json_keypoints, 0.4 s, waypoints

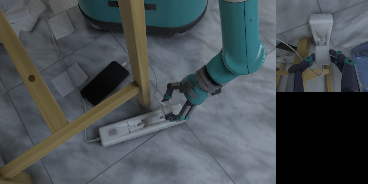R 499 141 93, 29 -57 -77, 89 46 0, 29, tips 0 -20 121, 10 23 123, -10 23 123. Camera 722 144 688, -39 -14 -91, -18 98 -7
{"arm": {"points": [463.9, 209.1, 185.0, 477.4, 129.5, 93.0, 520.6, 151.7, 92.9], "thumb": [0.0, -20.2, 121.0], "index": [9.7, 22.7, 122.7], "middle": [-9.7, 22.7, 122.8]}}

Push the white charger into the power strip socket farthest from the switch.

{"arm": {"points": [464.1, 209.1, 182.2, 484.4, 133.2, 90.0, 514.3, 148.5, 90.1], "thumb": [0.0, 22.1, 88.4], "index": [9.7, -17.2, 100.7], "middle": [-9.7, -16.8, 100.8]}}
